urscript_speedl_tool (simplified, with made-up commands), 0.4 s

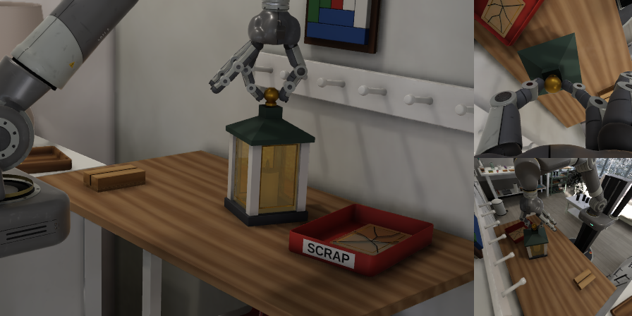R 87 279 1670, 0 100 0, -100 0 -4, 31, tips 0 -29 176, 30 121 160, 0 26 178, -30 125 157. Camera 561, 1 25 97, 100 -4 0

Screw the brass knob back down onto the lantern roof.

speedl(in_tool([0.001, 0.001, 0.001, -0.01, 0.01, 1.58]), a=5)
rq_move(235)
set_thumb([0.000, 0.062, -0.025])
set_index([0.000, -0.027, 0.023])
set_middle([0.000, -0.083, -0.041])
set_ring([0.000, -0.023, 0.018])
